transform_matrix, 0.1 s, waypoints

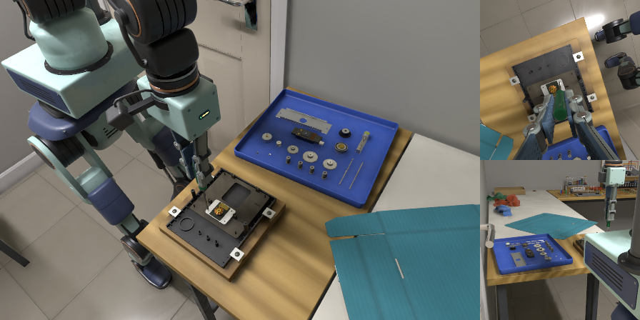R 432 -99 163, 0 0 -100, -99 16 0, 16. Base. Camera 701 -335 585, -39 52 -75, 84 54 -6
matrix: -0.159 -0.987 0.004 0.432 -0.987 0.159 -0.002 -0.099 0.001 -0.005 -1.000 0.163; gripper: 0.016
base: 0.000 0.000 0.000

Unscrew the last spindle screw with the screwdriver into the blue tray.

matrix: -0.151 -0.989 0.003 0.432 -0.989 0.151 0.003 -0.099 -0.003 -0.002 -1.000 0.160; gripper: 0.000
base: 0.000 0.001 0.000
